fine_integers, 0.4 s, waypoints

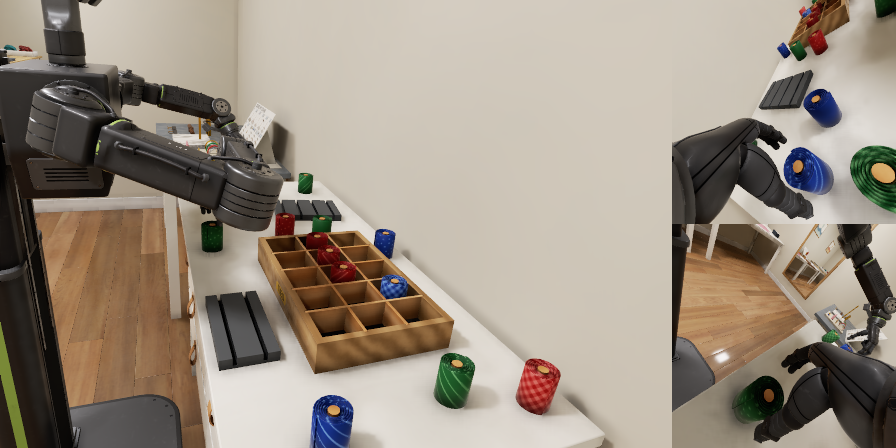R 320 24 88, -1 0 -100, -26 97 0, 74, tips 13 -4 105, 20 83 105, 6 82 105, -9 34 55, -18 33 50. L 464 489 87, 0 0 -100, -71 71 0, 74, tips 12 4 104, 20 -82 106, 5 -83 105, -8 -34 55, -18 -33 50. Base. Camera 206 -1014 488, 36 86 -36, 93 -36 9
31957,2437,8825,4076,-31098,-36,7441,1301,-438,10464,1992,8289,10538,564,8239,10513,-852,3369,5518,-1768,3315,4965,46384,48875,8657,-12044,29002,23,7426,1247,436,10440,2010,-8241,10563,501,-8258,10488,-828,-3374,5517,-1802,-3298,4991,0,0,0

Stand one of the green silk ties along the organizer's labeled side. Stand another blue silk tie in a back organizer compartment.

31960,2110,8779,4073,-31099,-35,7435,1307,-430,10467,1971,8258,10540,561,8257,10512,-854,3366,5480,-1786,3317,4955,46420,48653,8754,-12048,28994,21,7461,1253,429,10442,2006,-8237,10565,500,-8241,10488,-829,-3373,5485,-1781,-3309,4927,-7,5,-2
